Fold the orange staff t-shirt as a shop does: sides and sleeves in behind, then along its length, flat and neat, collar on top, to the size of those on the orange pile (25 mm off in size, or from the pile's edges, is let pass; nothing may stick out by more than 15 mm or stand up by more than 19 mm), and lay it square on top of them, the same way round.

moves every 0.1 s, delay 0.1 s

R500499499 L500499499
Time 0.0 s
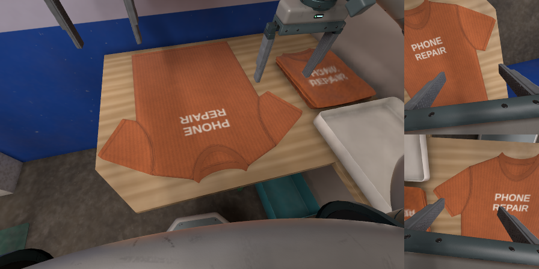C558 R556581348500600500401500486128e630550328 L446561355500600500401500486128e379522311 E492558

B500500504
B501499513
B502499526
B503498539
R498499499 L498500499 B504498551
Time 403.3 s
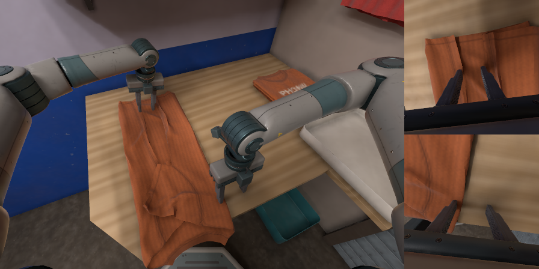C550 R525634302503600492591500542070e602557334 L441632397477597509589518541044e396560330 E500550

hold
L500499499
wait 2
R502499500 L501498499500500499500
R504499501500500499500 L500497499500499499500
R506499502 L500496499
R507499502 L500495499
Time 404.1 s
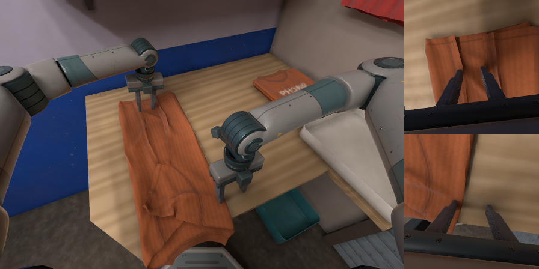C550 R525634302503600492591500542070e602557334 L441632397477597509589517541044e396560330 E500550

R507498502 L500493499
R507496502 L501492499
R506494502 L501490499
R504490501 L501489500
R503486500 L502487500
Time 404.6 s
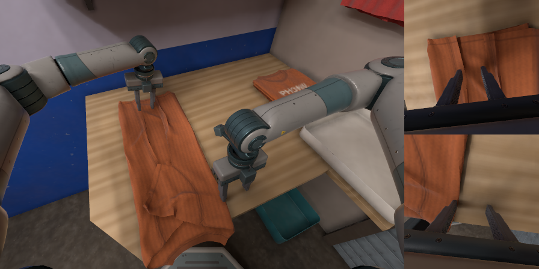C550 R528633303504600492591500542070e605556333 L440630397478597509589517542044e396559330 E500550

R502482500 L502486500
R502481502500499500500 L503487500499499499500
R502481505500497500500 L503489500499498499500
R502477510501496500500 L504490500499496498500
R502474515501494501500 L505489501499494497500
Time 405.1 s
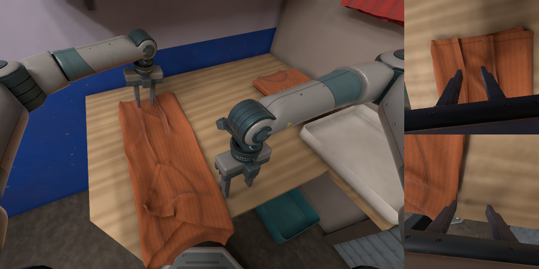C550 R529627304504600492590500543070e607551332 L441625397478597508589517543044e397557331 E500550

R503474520502493501500 L506487501499492495500
R503477526502491501472 L508486501499490494497
R504485529502489502500 L510486502499488494500
R503491533503487502500 L511487502498487493500
R502496534504486503500 L513490503499486493500
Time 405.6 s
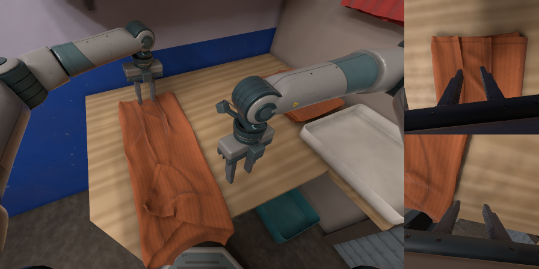C550 R530619312503600495586500552042e610545331 L444621398483598504585512552041e398556331 E500550

R502498535504486503500 L514493503499486493500
R501499536504485503500e509500495 L514496502500486493500
R501499537504485503500 L515497503500486494500
R500499538504485503500 L515497503500485494500
R500500539505485503500 L516498503500485494500
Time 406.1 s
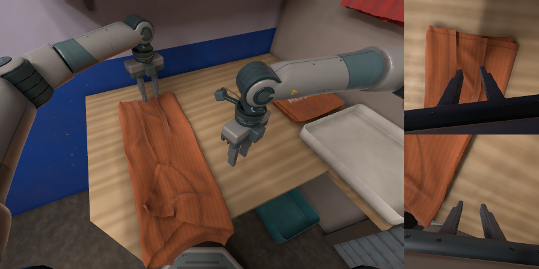C550 R530619326500600499574501567042e614545328 L449619399492600501575506566041e400556332 E500550

R500499540504485504500 L517498503500485493500
R499499541504485504500 L517498503501486493500
R499499542504486504500 L517499503501486494500
R498499543505486503500 L518498503501486494500
R498499544505486503500 L519498503500485494500
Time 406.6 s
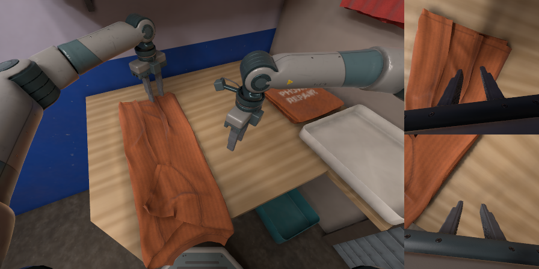C550 R530619341495600503560501580042e617547327 L455619401500600500561500579041e403558333 E500550

R498499545505485503500 L519498503500485494500
R497499546504485503500 L520498503500485493500
R497499547504485503500 L520498503501486493500
R496499548504485503500e491503505 L521499504501486493500
R496499549505485504500e491504505 L521499504501486494500
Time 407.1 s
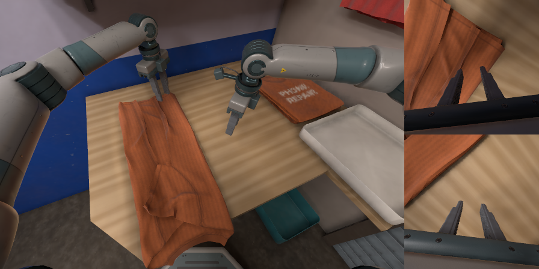C550 R529619359490599506543499590042e616549327 L462619402508600501544495590041e405560334 E500550

R495498550505485504500e488503507 L522499504500485494500e511504504
R495498551505485504500 L523498504500485494500e510503503
R494498553505486503500 L524498504500485494500e509502502
R494499553505486503500 L524498503501486494500
R494499551504487503500 L523499503501487494500
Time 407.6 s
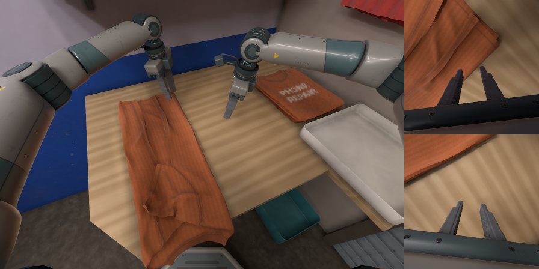C550 R527618378484598508524496597042e612549330 L470618404515599504525492596041e408560335 E500550

R494499548504487503500 L522499503501488494500
R494499544504489503500 L520499503500489494500
R494499540504490502500 L518499502500490495500
R495499535503491502500 L515498502500491496500
R495498529503492502500 L514498502501492497500
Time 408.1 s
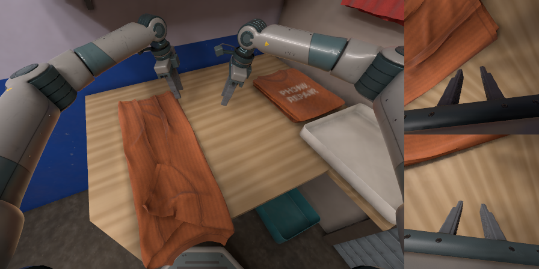C550 R525618396479597509508492599042e603551334 L479618406522597507509491599041e410562335 E500550

R497499524502494501500 L511498501501494497500
R497499518502496501500 L509499500500496498500
R499499512 L505499500500497499500
hold
R500499502501499500500 L501499499
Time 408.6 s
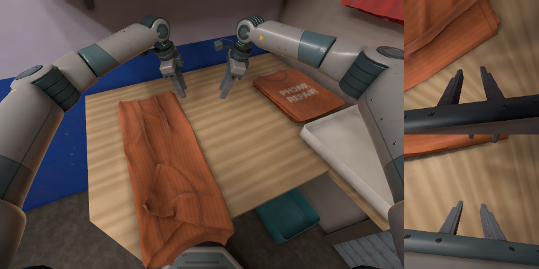C550 R523618406476597510500490600042e597552336 L483617407524597510500490600041e412563336 E500550

hold
hold
hold
B500500501
B502498509
B505495524
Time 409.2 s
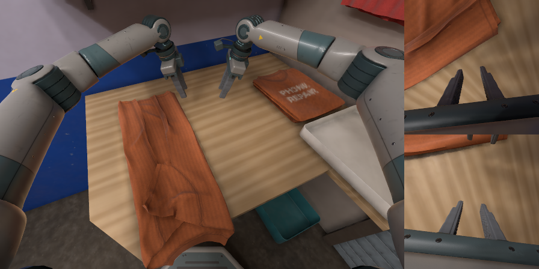C550 R523618407476597510499490599042e596552336 L483617407524597510500490599041e412563336 E500550

R499499499 B509491541
B512488555
B514486565
B515485571
B515485571
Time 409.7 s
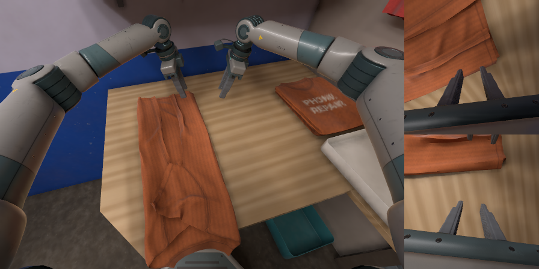C550 R523618407476597510499490599042e596552336 L483618407524597510500490600041e412563336 E500550

B515486567
B513488558
B509490545
B505494528
hold
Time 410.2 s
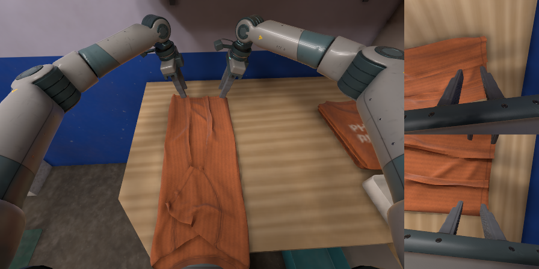C550 R523618406476597510499490599042e597552335 L483618406524597510500490600041e412563335 E500550

hold
hold
hold
R500501500500500500503 L500501500500500500503
R500503500499500500500 L500503500499500500500
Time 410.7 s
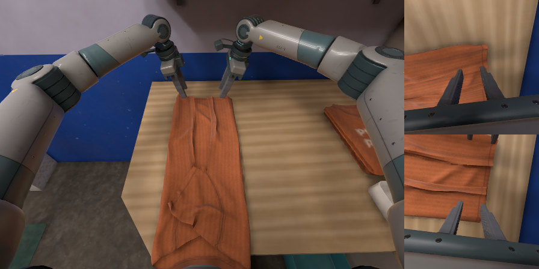C550 R523618407476597510499489599042e596552336 L483617407524597510500490599041e412563336 E500550

R501506500 L501506501
R501509501498500500500 L501509502498500500500
R501512502497501499500 L502512503498500501500
R501513503 L502514503497500501500
R501514502497501499500 L502514503497501501500
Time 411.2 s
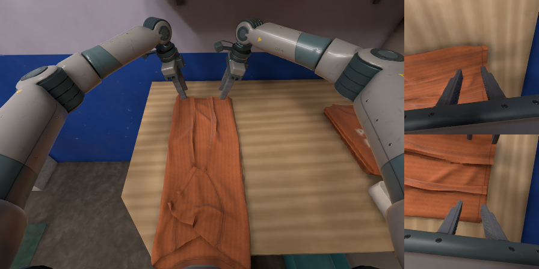C550 R524620407476597508500491600045e595554337 L484620408524597508500492600044e414564336 E500550

R501514502497500500500 L501514503497500501500
R501514502497500500500 L501514503497501500500
R501514503497500500500 L501514503497500500500
R501514503497501499500 L501514503
R501513503497500499500 L501513503498500501500
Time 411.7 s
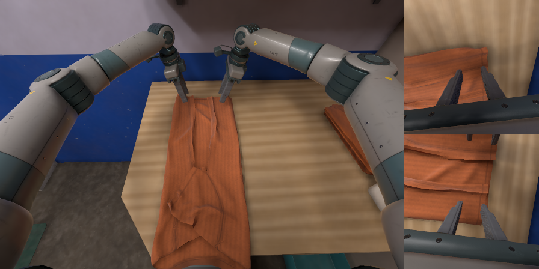C550 R524626409477597504500496600045e591557337 L484626409523597503500496600044e419566337 E500550

R501512502 L502512503498500501500
R501510502498500500500 L502510502498500501500
R501508501 L501508501
R500506500499501500500 L501505500499500500500
L500503500
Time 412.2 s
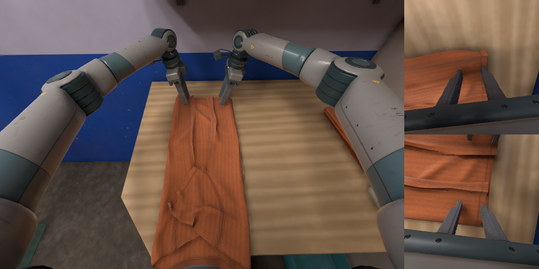C550 R524631410477597501500499600045e587559338 L485631411523597501500499600044e423567338 E500550

hold
hold
hold
L500500499
R499503499 L501503499
R498506499 L502507499
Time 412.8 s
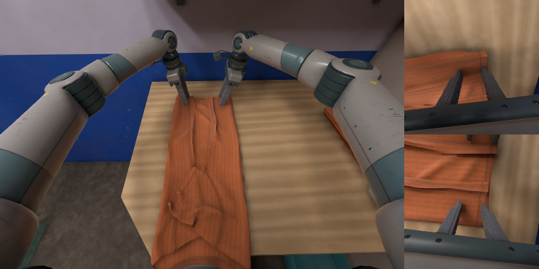C550 R524632410477597501501500600045e586560338 L485632411523597500500500600044e424568338 E500550

R498508499 L502508499
R498506499 L501507499
R499504499500500500497 L501505498
L501505498
hold
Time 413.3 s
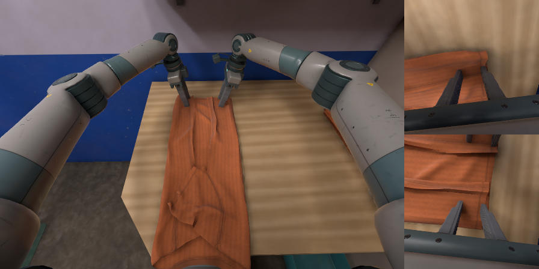C550 R524634411477597501501500600042e586561339 L485634411523597500500500600044e425569338 E500550

R499502499500500500497 L501504498500500500495
R499502498 L501503497
R500502497500500500496 L500503497499500500495
R500503496 L500503496
R500503495500500500495 L500503495499500500495
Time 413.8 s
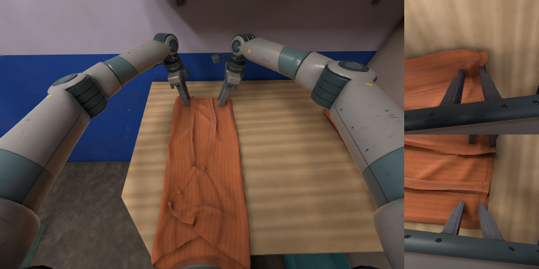C550 R523634411477597501501499600035e585561339 L486634411523597500500499600035e425569338 E500550

R500502494 L500503494
R500502494499500500495 L500503494500500500496
R500502494 L500503494
R500502495499500500496 L500503494500500500495
R500502494 L500503494
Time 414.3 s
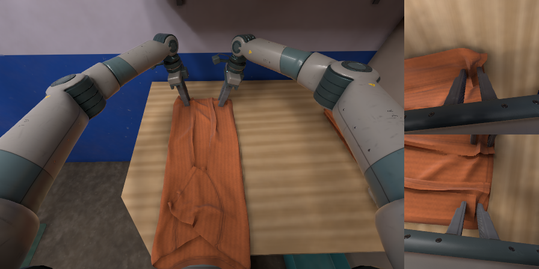C550 R523634409477597501501499600026e587561338 L486634410523597500500500600026e424570338 E500550

R500502494500500500495 L500504494499500500496
L500504494
R500502495500500500496 L500504494499500500495
R500503495 L500504494
R500502495499500500497 L500504494499500500496
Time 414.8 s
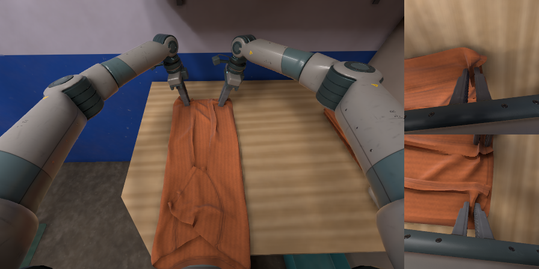C550 R523634408477597501501499600013e588561338 L486634409523597500500500600014e423570338 E500550

R500502495 L500504494
R500502495499500500497 L500504494499500500497
R501502495 L500504494
R501503495
L500503495
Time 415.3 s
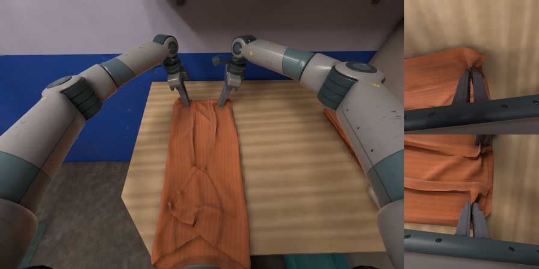C550 R523634407477597500501500600006e589561338 L486634408523597500500500600007e422571337 E500550

R501502496500500499495
R500502497 L500504496
hold
hold
hold
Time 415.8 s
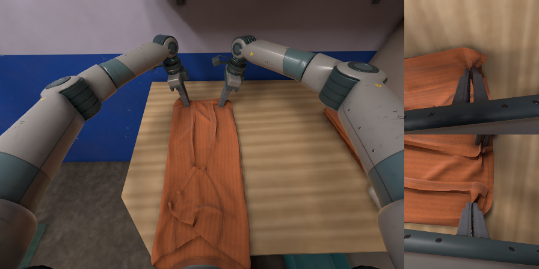C550 R523634406478597501501499600003e590561338 L486634407523597500500500600007e421571337 E500550

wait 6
R500503498
hold
R500502498
hold
hold
hold
hold
L499503498
hold
L500504498
hold
hold
hold
R500503499
hold
hold
R500502498
hold
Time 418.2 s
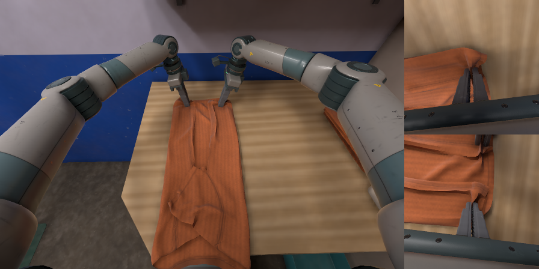C550 R523634406478598501501499600003e590561338 L486634407523597500500500600007e421571337 E500550

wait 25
L500499499500500500500
hold
hold
hold
L500499499
hold
hold
hold
hold
R500502501499500501515 L500500499500500500503
R500501503499499501519
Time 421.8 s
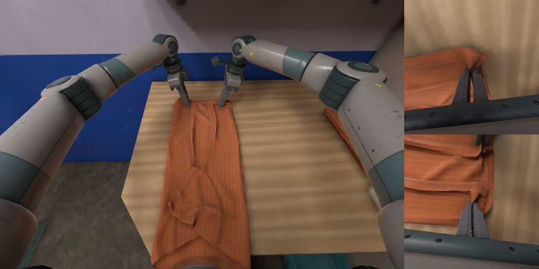C550 R523634406478598501501499600003e590561338 L486634407523597500500500600008e421570337 E500550

R500501505
R500501506499499500511
R500501507500500500500
R500500507500500500510 L500499499500500500495
R500500508 L500499499500500500495
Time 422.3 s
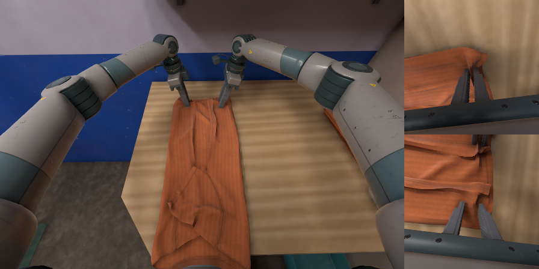C550 R523634408477597499500501600043e587561338 L486634407522597500500500600010e421570337 E500550

R500500508500500500508
R501497507499500500500
R500494506498500500508
R500491506 L500500499500500500490
R500490506498500500508
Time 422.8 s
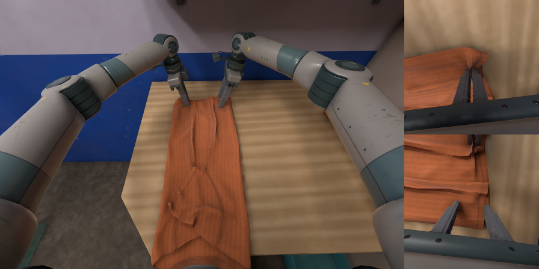C550 R523633411477597498500502600058e583561339 L486634407522597500500500600006e421570337 E500550

R500491505498501500500
R500494504498500500500
R500498503
R500502502
R500505501
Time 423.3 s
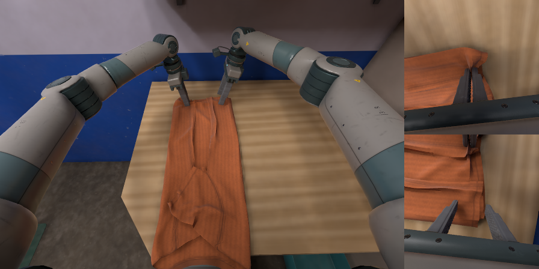C550 R523631414477597495500505600066e578560340 L486634407522597500500500600005e422570337 E500550

R500507499500500499503
R501507499
R500506499
R500503499500500500500
R500501499500500500497
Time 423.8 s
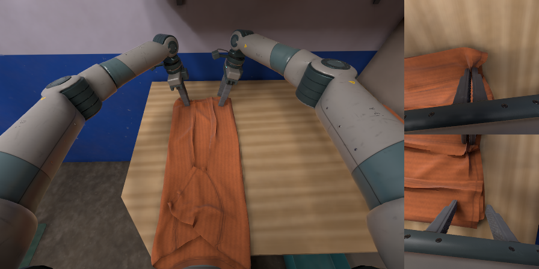C550 R523634414477597495500505600069e576561340 L486634407522597500500500600005e421570337 E500550

R500500498500500500509
hold
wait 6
R501499498
hold
hold
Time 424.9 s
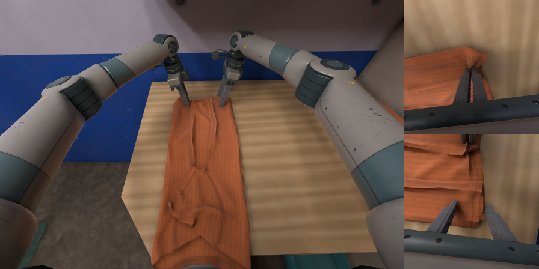C550 R523634414478597495500505600068e576561340 L486634407522597500500500600005e422570337 E500550

hold
R500499498
R500500498500501500500
R500501498
R500502498501501500500
R500502498501501500494
R500502496
R500502495499500500493
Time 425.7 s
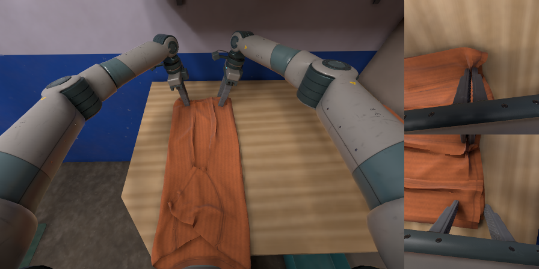C550 R523635414477597496501504600062e577561340 L486634407522597500500500600005e422570337 E500550

R499503494
R499503494499500500495
R499503493499500500500
R500502493499500500493
R500502492
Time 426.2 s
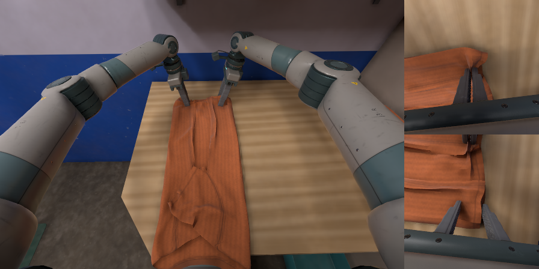C550 R523635413477597495501505600044e578561340 L486634407522597500500500600005e422570337 E500550

R500502492498500500495
R500503492
R499503493498500500493
R499503493
R499502493498500500496
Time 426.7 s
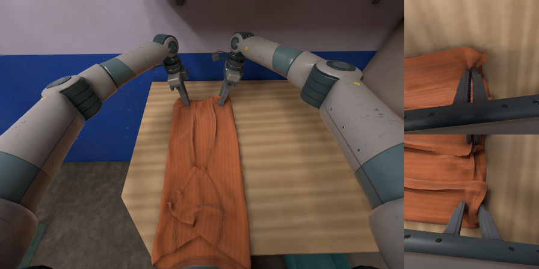C550 R523635411477597494501507600031e579562340 L486634407522597500500500600005e422570337 E500550

R500502492
R500503493498500500494
R500503493498500500500
R500502494497500500497
R500502493
